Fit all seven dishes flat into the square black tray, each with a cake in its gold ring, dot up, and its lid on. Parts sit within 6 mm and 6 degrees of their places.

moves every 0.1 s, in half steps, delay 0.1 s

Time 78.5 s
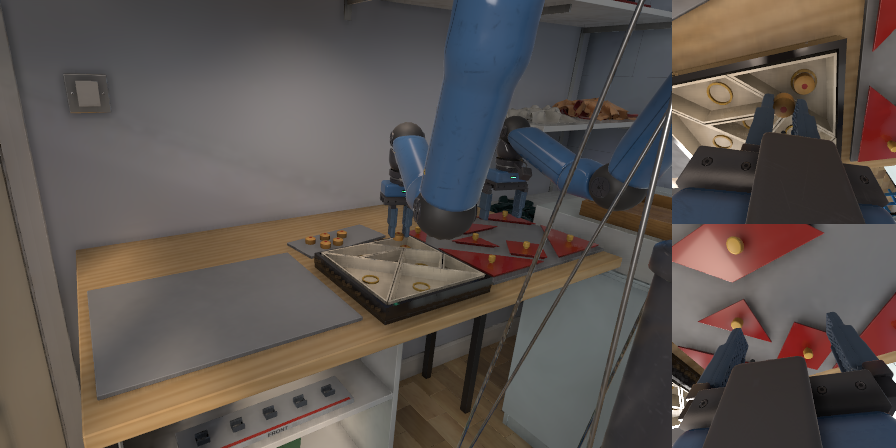C520 R614597525500600500596500528094e638554450 L542599489500600501599500513024e545559411

L540510433
L524508458
L513504482
hold
hold
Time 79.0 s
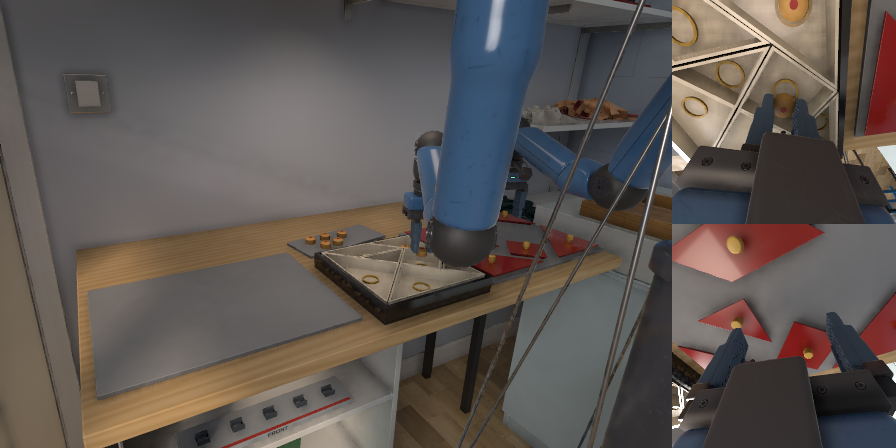C520 R614597525500600500596500528094e638554450 L551601473500600500599500514024e547562395

hold
L501502498
L501510498
L501518498498502499500
L501526498
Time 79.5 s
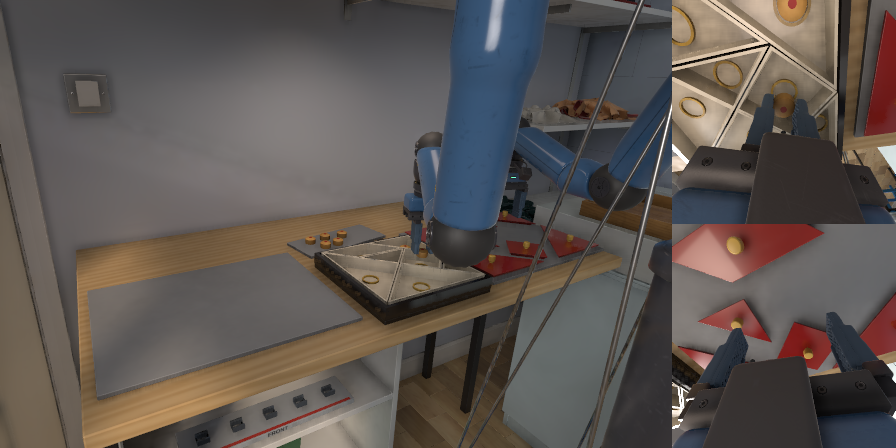C520 R614597525500600500596500528094e638554450 L551602473500600500599500513024e547562395

L500528500
L500524500
L501516498
L501510498
L500504500502500501505
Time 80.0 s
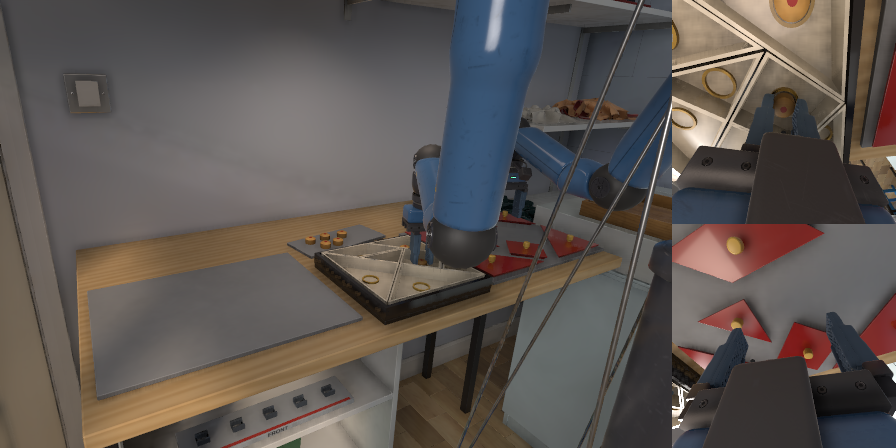C520 R614597525500600500596500528094e638554450 L551609473500600499599500513024e547562394

hold
L500500500
hold
hold
hold
L500478500
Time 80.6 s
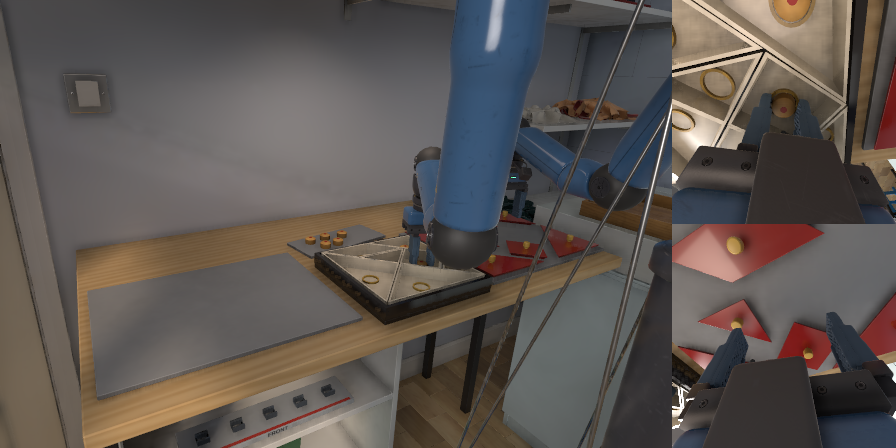C520 R614597525500600500596500528094e638554450 L551610473500600500599500513029e547562394

L499458502
L490462508
L480478515498500499507
L461488531
L441494547
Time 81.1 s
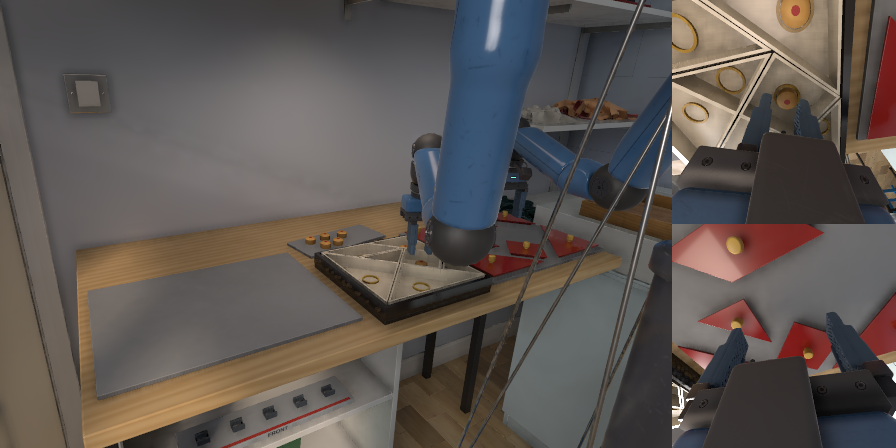C520 R614597525500600500596500528094e638554450 L549602475500600500599500513029e546561397

L426498558
L415498565
L412498570
L412500570
L412502570
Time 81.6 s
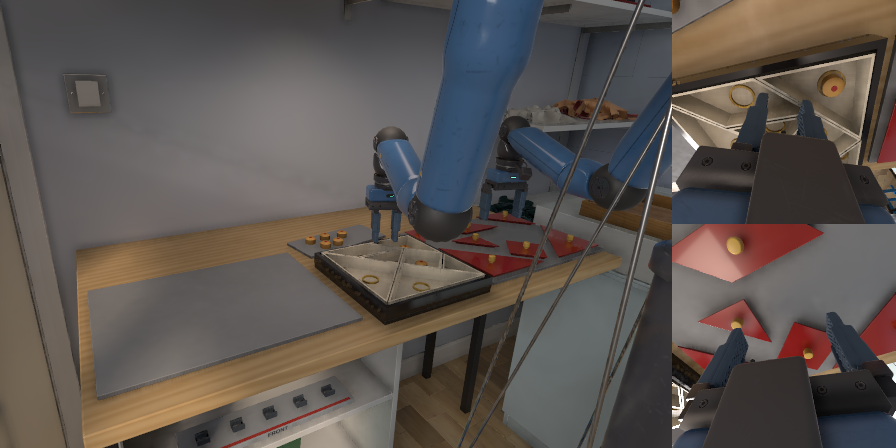C520 R614597525500600500596500528094e638554450 L529602491501600499599499513036e541558414

L413506569
L421514562
L435520552
L455520537
L472516522
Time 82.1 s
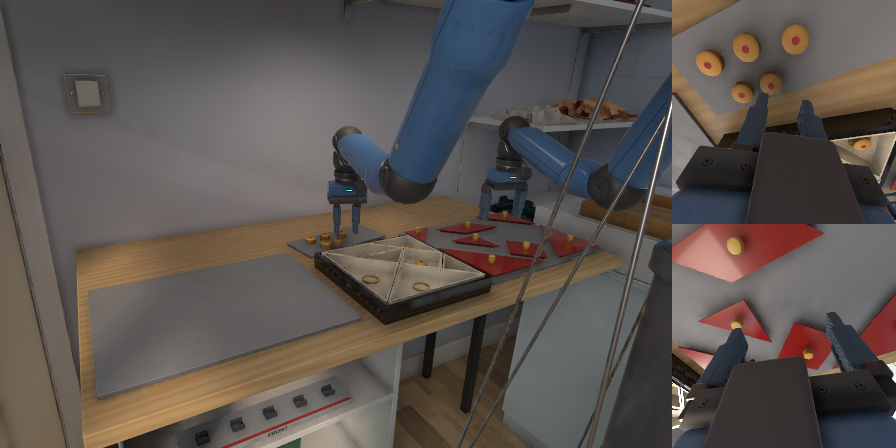C520 R614597525500600500596500528094e638554450 L508604507501600499599499513036e531547433

L489508509
hold
L501500498502500501500
hold
hold
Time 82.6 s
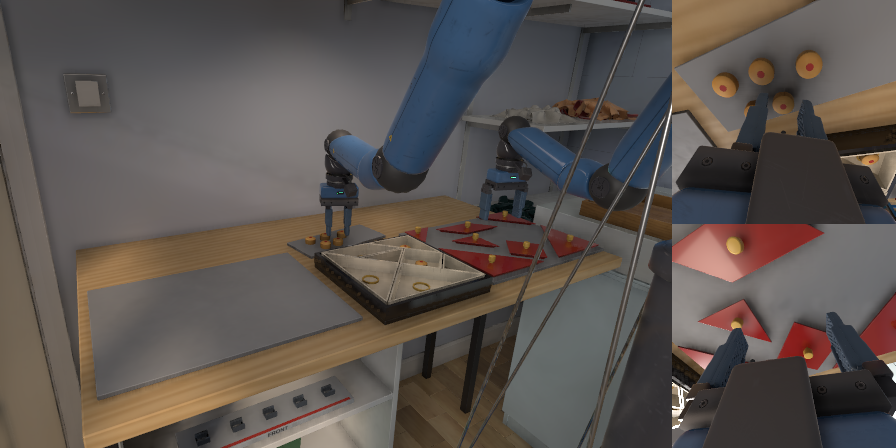C520 R614597525500600500596500528094e638554450 L503607511500600499599500513036e529545436

L502506501
L502514501502500501500
L500516500
L500514500500500500491
L500508500
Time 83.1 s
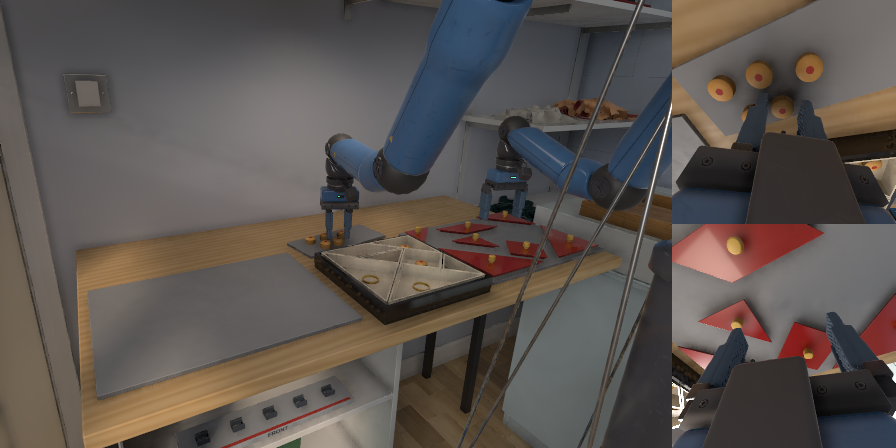C520 R614597525500600500596500528094e638554450 L503609511500600500599500513036e529545436

L500504500
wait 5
L500500500500500500497
L500500500500500500497
hold
hold
L500498500500500500497
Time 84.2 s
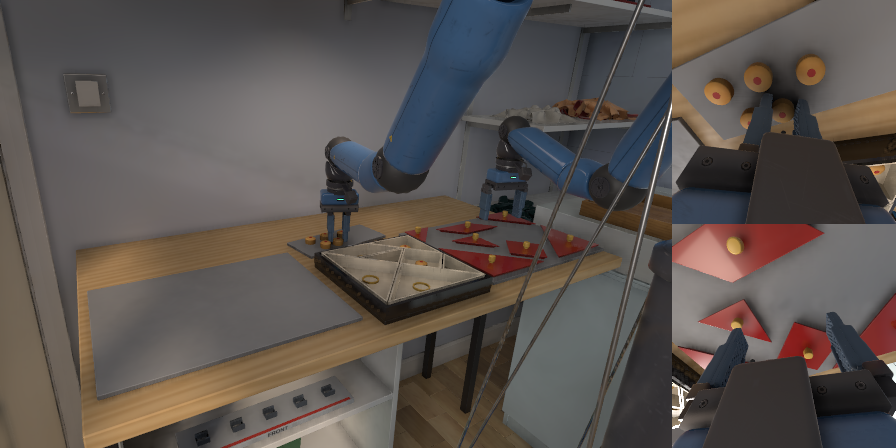C520 R614597525500600500596500528094e638554450 L503611512500600500599500513027e529545436

hold
hold
hold
L501478498
L502458497500502500500
L511454491500506500500
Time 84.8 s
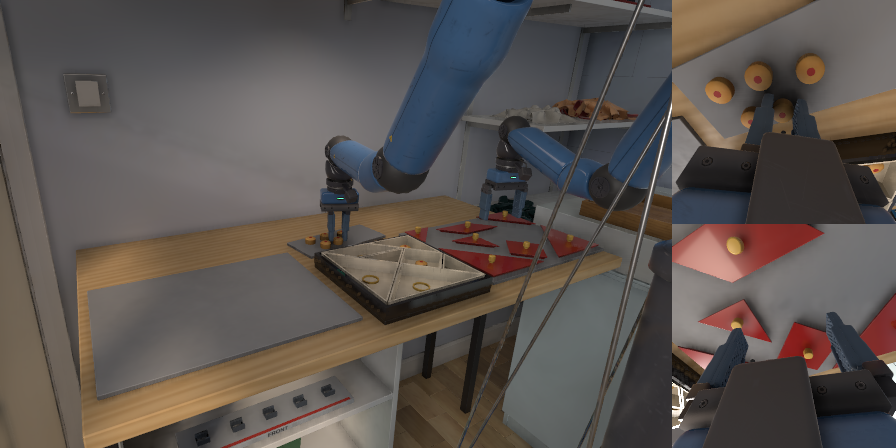C520 R614597525500600500596500528094e638554450 L503609511500600500599500513025e529545436

L524458483500512500500
L547470467500524500500
L569482453500534500500
L587492438499542502500
L597498431497548501500
